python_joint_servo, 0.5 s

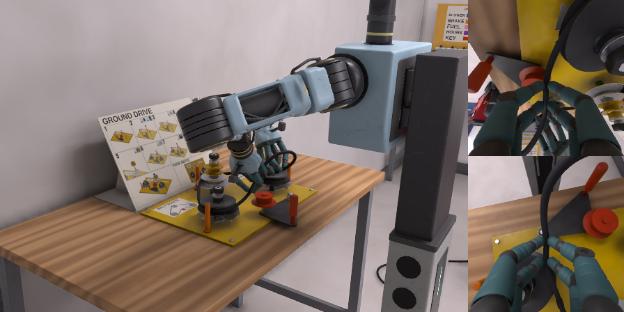R joints 76 34 -97 92 107 -86 -21, 366 -100 108, -50 12 -86, 23 97 0, 3, tips 19 -10 132, 19 10 132, -19 9 132, -19 -10 133. L joints 68 61 -97 130 -109 45 78, 349 76 113, 8 -53 -84, 99 15 0, 3, tips 18 10 132, 19 -10 132, -19 -10 132, -19 9 133. Torso joints 773. Base. Camera -345 1191 608, 54 -79 -30, -82 -57 2
right.servo_j([1.332, 0.600, -1.702, 1.613, 1.868, -1.493, -0.368])
right.gripper.move(0.003)
right.move_thumb(0.019, -0.010, 0.132)
right.move_index(0.019, 0.010, 0.132)
right.move_middle(-0.019, 0.009, 0.132)
right.move_ring(-0.019, -0.010, 0.133)
left.servo_j([1.183, 1.071, -1.689, 2.268, -1.900, 0.794, 1.355])
left.gripper.move(0.003)
left.move_thumb(0.018, 0.010, 0.132)
left.move_index(0.019, -0.010, 0.132)
left.move_middle(-0.019, -0.010, 0.132)
left.move_ring(-0.019, 0.009, 0.133)
torso.move(0.773)
base.move(0.000, 0.000, 0.000)

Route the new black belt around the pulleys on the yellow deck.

right.servo_j([1.363, 0.320, -1.711, 1.220, 1.805, -1.706, -0.838])
right.gripper.move(0.000)
right.move_thumb(0.019, 0.029, 0.102)
right.move_index(0.019, -0.039, 0.083)
right.move_middle(-0.019, -0.040, 0.082)
right.move_ring(-0.019, 0.040, 0.082)
left.servo_j([1.236, 0.802, -1.641, 2.123, -1.817, 0.916, 1.343])
left.gripper.move(0.000)
left.move_thumb(0.018, -0.028, 0.103)
left.move_index(0.019, 0.039, 0.083)
left.move_middle(-0.019, 0.039, 0.083)
left.move_ring(-0.019, -0.040, 0.082)
